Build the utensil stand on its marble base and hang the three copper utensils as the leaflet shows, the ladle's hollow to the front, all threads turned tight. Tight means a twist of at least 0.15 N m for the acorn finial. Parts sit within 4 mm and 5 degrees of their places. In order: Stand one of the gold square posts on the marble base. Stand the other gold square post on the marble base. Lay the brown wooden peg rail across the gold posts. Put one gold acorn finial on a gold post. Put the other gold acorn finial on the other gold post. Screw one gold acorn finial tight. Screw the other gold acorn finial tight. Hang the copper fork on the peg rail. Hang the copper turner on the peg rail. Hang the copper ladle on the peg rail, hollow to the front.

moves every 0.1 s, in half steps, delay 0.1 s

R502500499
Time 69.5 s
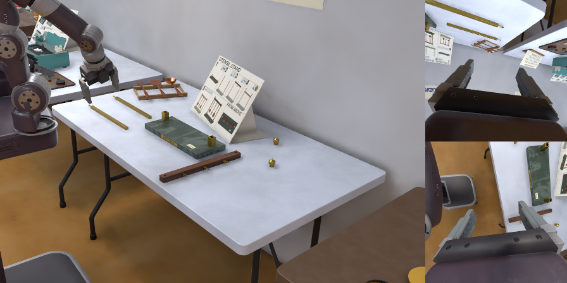C526 R409643627502590543577471557094e352553591 L321664755556550567423500564094e296569699

R508512491503508500500 L500498500
R519534479503522500500
R534556462506536501500 L502498499
R542574444510548500500
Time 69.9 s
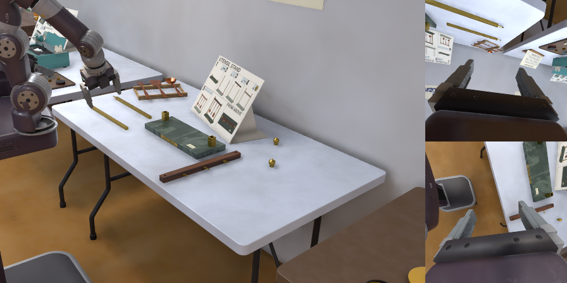C526 R412647624506589545582470549094e354553592 L321664756556550567423500564094e296569699

R546580426512558495500
R546580411512562493500
R546574405514560489500
R549570402514560486500
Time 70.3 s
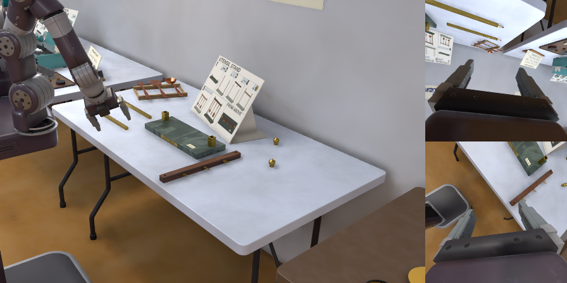C526 R423666606530582548593464504094e375557589 L321664756556550566424500564094e296569699

R550562412513556484500e564550439
R548552427514548486500
R543540442511538488500
R536530455507532489500
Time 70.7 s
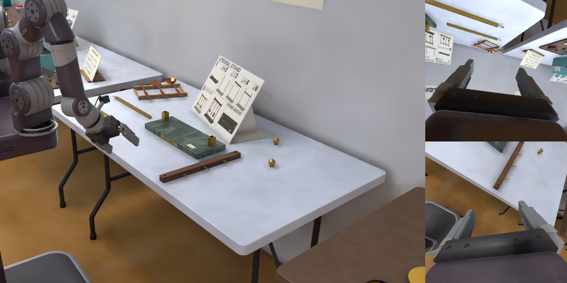C526 R433677591553573543585458468094e387568576 L321663755556550567423500564094e296569699

R523520471504522492500
hold
hold
hold
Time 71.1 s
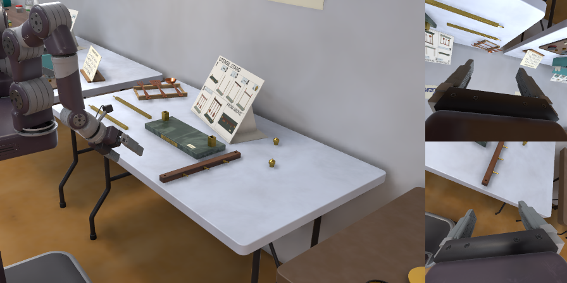C526 R436680587559571539580455460094e389572573 L321663755556550567423500564094e296569699

R500500500500500500500
B500503499
B501512496
B502523491
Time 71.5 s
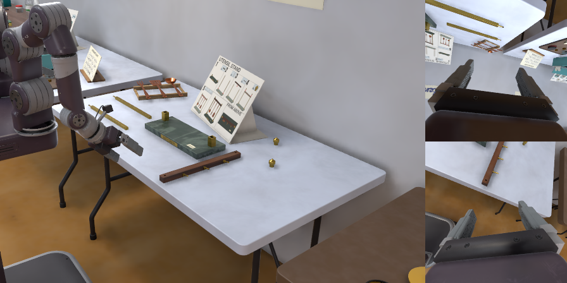C526 R435680588559571539580456459094e388572575 L321663756556549567424499565094e295569700

B503535487
B505546483
B506554480
B506561477
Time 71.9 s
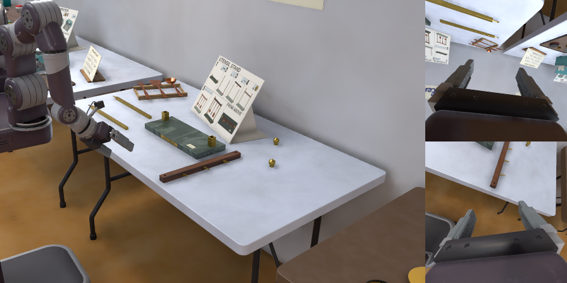C526 R424680599561571536578455456094e377572588 L318663773559550564427500568094e290569718

B506566475
R500498500 B507568475
B507566475
B507563476
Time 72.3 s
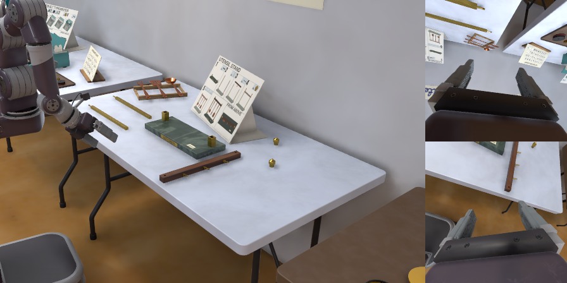C526 R409679616564571531574455450094e361572608 L315664798564550559432500573094e284569744

B506559478
B505552481
B504544484
B503534487
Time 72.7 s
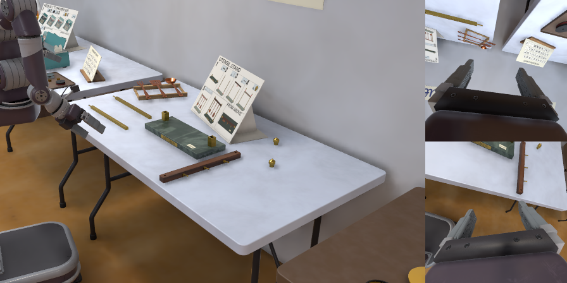C526 R397679632565571527571455446094e349572626 L315664818567550555436500577094e280569766

B502522492
B501510496
hold
hold
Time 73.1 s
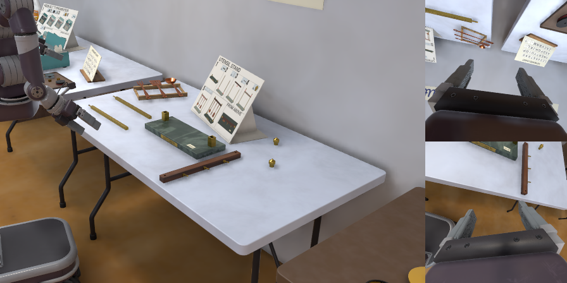C526 R394680635566571526570455445094e346572630 L315664823568550554438500578094e279569771

hold
hold
L506512501490492503460
L512522495478484508460
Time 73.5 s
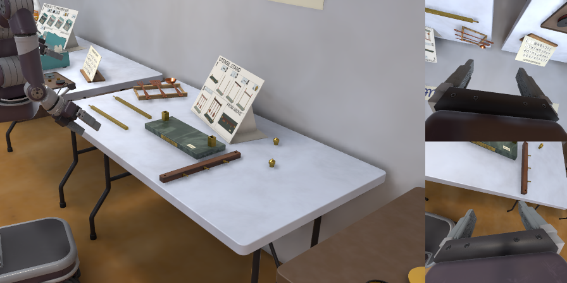C526 R394680635566571526570455445094e346572630 L315664822566551554436501577082e280569771

L518532490466476512460
L524540488460470515480
L529542484459464516500
L530542480457462517500
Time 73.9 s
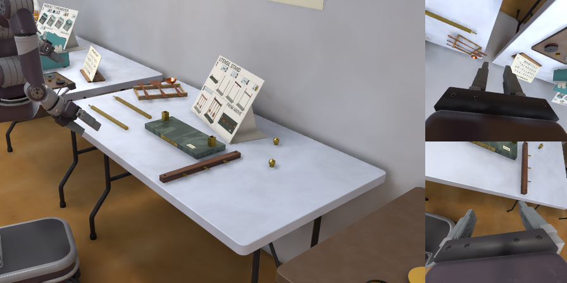C526 R395680635566571526570455445094e346572630 L320671821553568551423512563034e286567770

L534538475457460517500
L540536470457460517500
L545530463459458516500
L546524462462460513500
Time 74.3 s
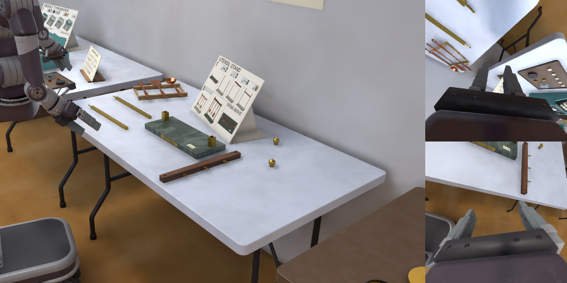C526 R395680635566571526570455445094e346572630 L329680815528588537406518528034e300566768

L536518468471472509500
L522512479481482502500
L516508484486488501500
L515506487488490502500
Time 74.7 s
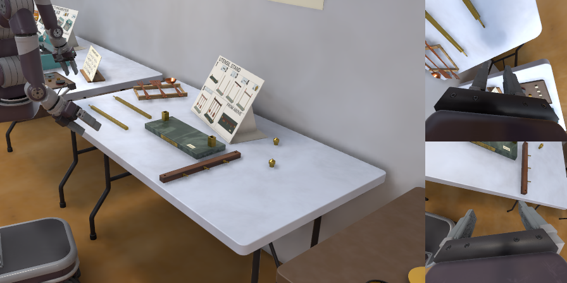C526 R395680635566571526570455445094e346572630 L336682810519595526402517508034e307565771

L515506487488490502500
L513508487491488502500
L511508488490488503500
L519512479483486501500
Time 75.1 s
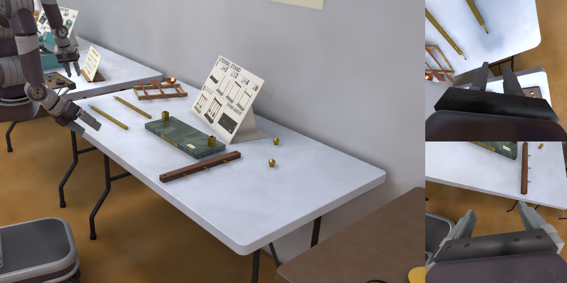C526 R395680635566571526570455445094e346572630 L339684807515597520401515499034e312565773

L542516460469476497500
L562522444457468494500
L571522439451468491500
L572520436450470487500
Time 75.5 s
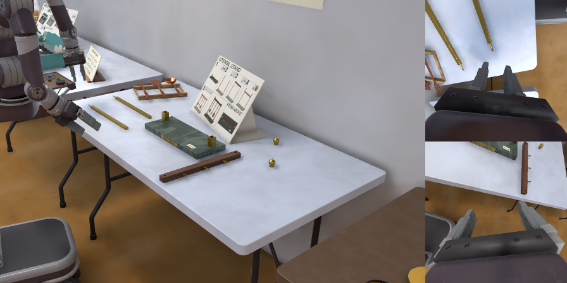C526 R395680635566571526570455445094e346572630 L350689797516599496404515475034e319570776

L572520436450470484500
L572522433452472483500
L572522430450472484500
L571520432450474484500
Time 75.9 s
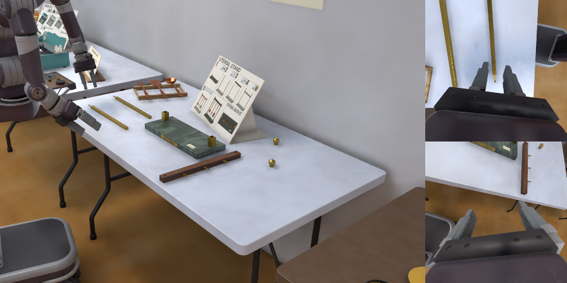C526 R395680635566571526570455445094e346572630 L366694783530590468414511451034e327580781

L566516438452478483500
L558516445456482484500
L544518456464486485500
L530526465474492488500
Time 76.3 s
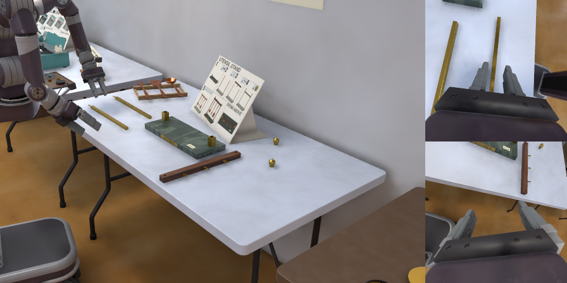C526 R395680635566571526570455445094e346572630 L379698772544573447422503438034e334592786

L521532475485496491500
L512532483
L504518492
L497506497500500500500
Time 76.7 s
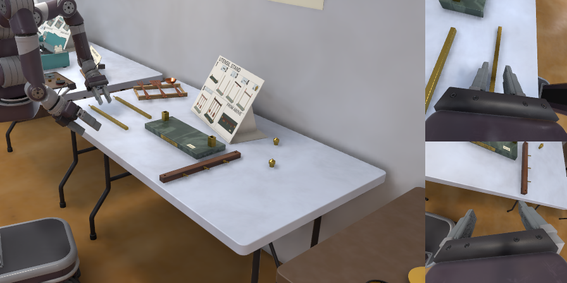C526 R395680635566571526570455445094e346572630 L382704768547568443423501437034e338599787

hold
L497500500
hold
hold
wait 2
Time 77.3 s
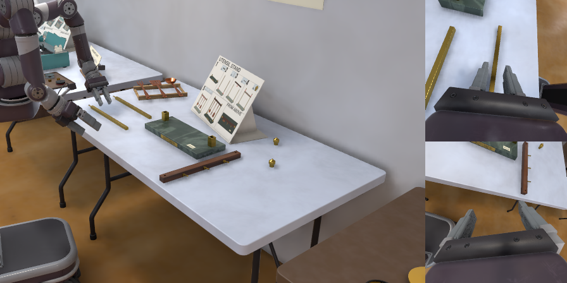C526 R395680635566571526570455445094e346572630 L382704768547568443423501437034e338600787

L497496500
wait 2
L497498500
hold
L499500498
L502516493
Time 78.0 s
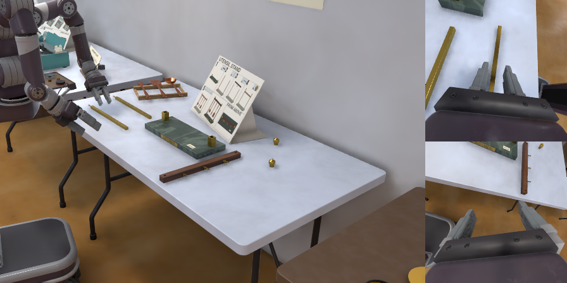C526 R395680635566571526570455445094e346572630 L382704768547568443423501437034e338599787

L509538485
L512548483
L513550484
L510540487
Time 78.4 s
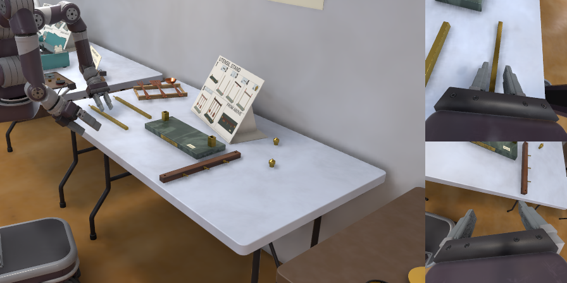C526 R395680635566571526570455445094e346572630 L384712765547568443422501437034e341605787

L507528489
L502516493
hold
hold
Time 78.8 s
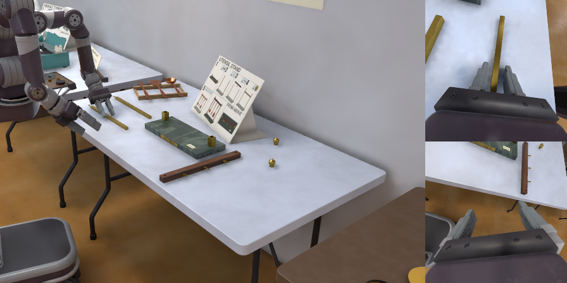C526 R395680635566571526570455445094e346572630 L386717763547568443422501437034e344612786

L497498500500500500466
hold
hold
hold
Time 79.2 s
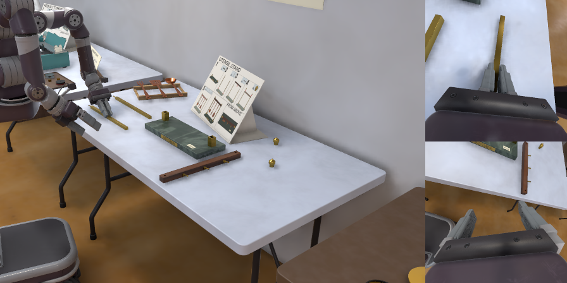C526 R395680635566571526570455445094e346572630 L386717763547568443422501437013e344612786

L498496501
L498482501
L498462501
L499446498
L499438498
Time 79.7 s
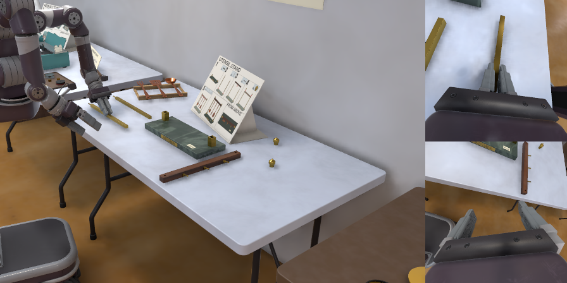C526 R395680635566571526570455445094e346572630 L386713763547568444423501437013e343606785

L499444498
L498454501
L500470500
L500484500
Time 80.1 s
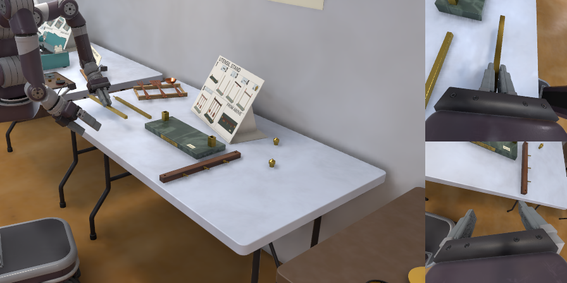C526 R395680635566571526570455445094e346572630 L386702763547568444423501437013e340597783

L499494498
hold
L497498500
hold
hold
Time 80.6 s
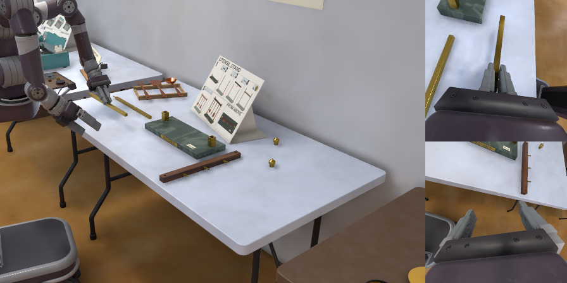C526 R395680635566571526570455445094e346572630 L386701763547568443422501437013e340597783

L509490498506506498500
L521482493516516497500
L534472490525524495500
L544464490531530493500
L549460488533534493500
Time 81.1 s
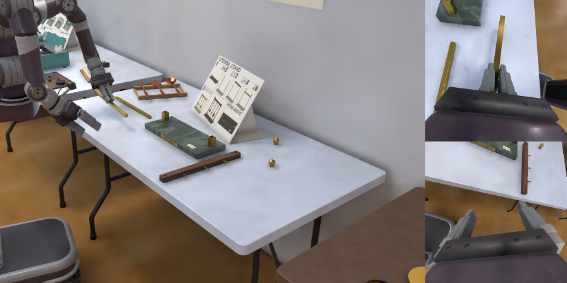C526 R395680635566571526570455445094e346572630 L391697762541574447415510448013e342591776

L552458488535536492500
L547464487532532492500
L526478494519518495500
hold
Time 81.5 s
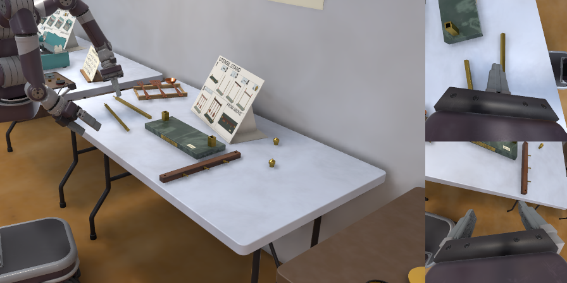C526 R395680635566571526570455445094e346572630 L401690759534584457407524473000e344586767

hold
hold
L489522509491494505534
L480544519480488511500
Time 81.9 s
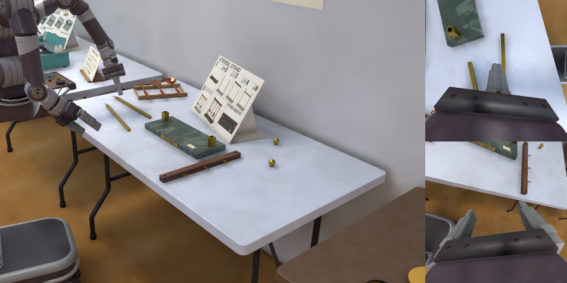C526 R395680635566571526570455445094e346572630 L402690760533584457407524474000e344588768

L470556527474484516500
L467552530471482516500
L470540527476484515500
L478526521482486510500
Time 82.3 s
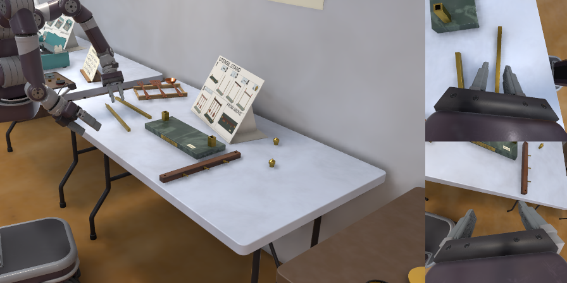C526 R395680635565571526570455445094e346572630 L396701765530578445409507460034e346599779

L488512510489492506500
L494504505
hold
L497500500500498500500
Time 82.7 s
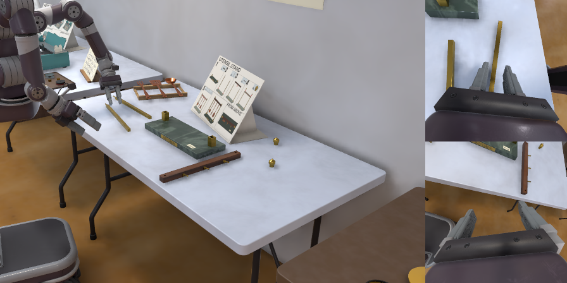C526 R395680635566571526570455445094e346572630 L394704768530575441410501456034e346602781

hold
L497498500500500500500
hold
hold
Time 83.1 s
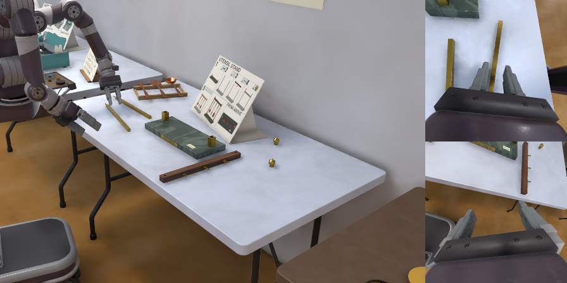C526 R395680635566571526570455445094e346572630 L393704767530575442411500455034e346602781

L504520492
L509544485502500499500
L510554481
L509550482
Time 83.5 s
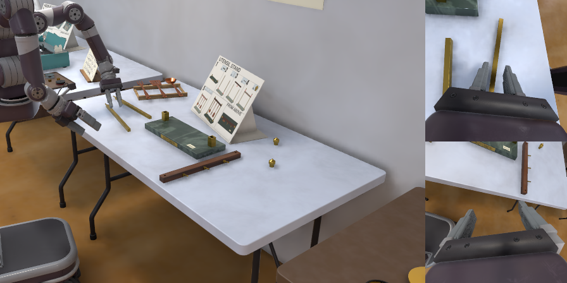C526 R395680635566571526570455445094e346572630 L395710766530576442411501455034e349608781

L504540486
L501526489
L501512494
hold
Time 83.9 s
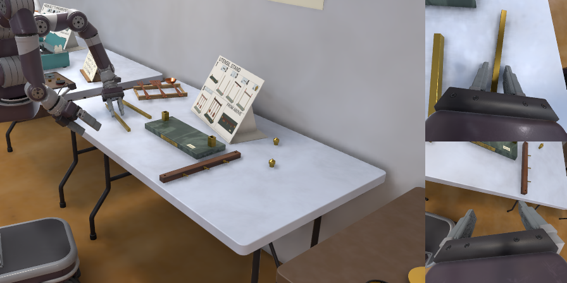C526 R395680635566571526570455445094e346572630 L396718763530576442411501455034e351613780

hold
L497498500500500500466
hold
hold
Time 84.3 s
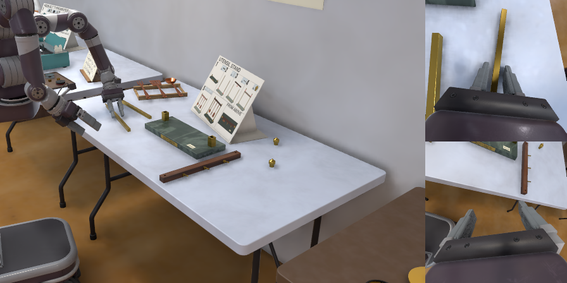C526 R395680635566571526570455445094e346572630 L396718763530576442411501455013e351613780

hold
L500496500
L500480500
L500458500
L497442500
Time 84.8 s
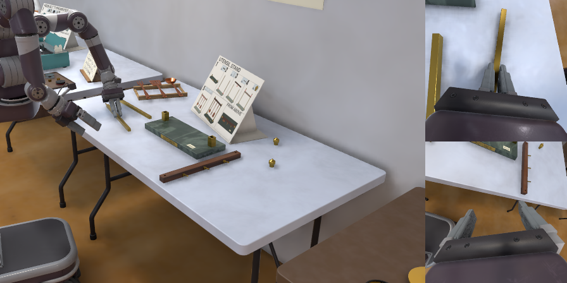C526 R395680635566571526570455445094e346572630 L397715763530576442411501455013e350610780

L497438500
L497446500
L499458498
L497474500
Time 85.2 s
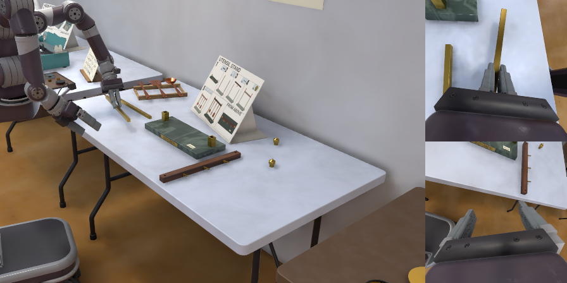C526 R395680635566571526570455445094e346572630 L396704763530576442411501455013e347601778

L498486501
hold
L500496500
hold
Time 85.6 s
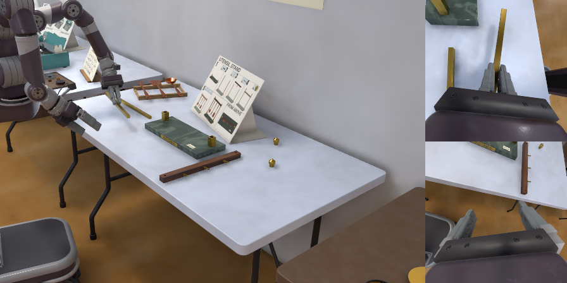C526 R395680635566571526570455445094e346572630 L396702763530576442411501455013e347600778

hold
L509490495509506498500
L521482491519514495500
L533472486526522491500
L540466483531528490500
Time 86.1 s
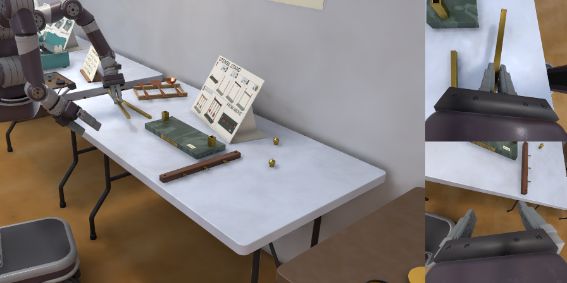C526 R395680635566571526570455445094e346572630 L400699761528580447408507462013e348596773

L547462482534530490500
L550460482536530491500
L551460484536530491500
L551460484535530489500
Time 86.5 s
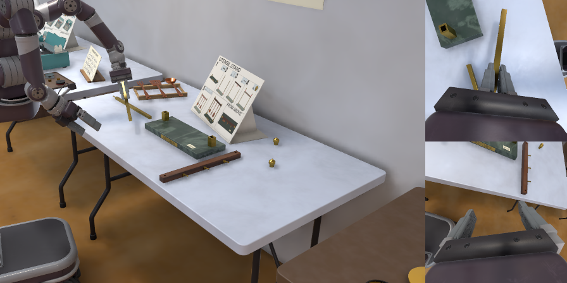C526 R395680635566571526570455445094e346572630 L410692758523590463403519486013e350591762

L553458485537530488500
L551458486537530488500
L549458488537528488500
L548458486537528488500
